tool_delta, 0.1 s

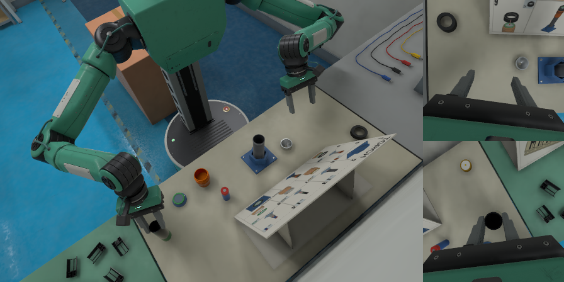R -268 708 190, 11 92 -37, -96 1 -26, 33. L 207 747 598, 18 91 -38, -91 0 -42, 73. Base. Camera 868, -13 84 53, 99 15 0

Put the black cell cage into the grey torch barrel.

R488458465504500490492 L500500500 B500500500
